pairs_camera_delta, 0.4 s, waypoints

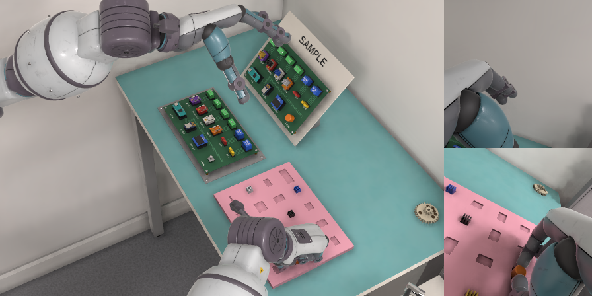R 166 247 1300, 1 60 80, 93 -30 21, 2, tips 24 41 132, 27 74 135, 9 54 81. L 70 -148 1061, 70 63 34, -51 78 -37, 119, tips 21 14 152, 30 -130 154, 6 -130 154. Base. Camera 1988, 0 -64 -77

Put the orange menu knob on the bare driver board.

R: position x=+0 y=-6 z=-7 rotation rx=+0.0 ry=+0.1 rz=+0.0 grip=-2 thumb thumb_x=+1 thumb_y=+7 thumb_z=-3 index index_x=+1 index_y=-7 index_z=-3 middle middle_x=+0 middle_y=+1 middle_z=-2 | L: position x=+0 y=+0 z=+0 thumb thumb_x=+0 thumb_y=+0 thumb_z=+0 index index_x=+0 index_y=+0 index_z=+0 middle middle_x=+0 middle_y=+0 middle_z=+0 | base forward=+0 left=+0 turn_left=+0.0
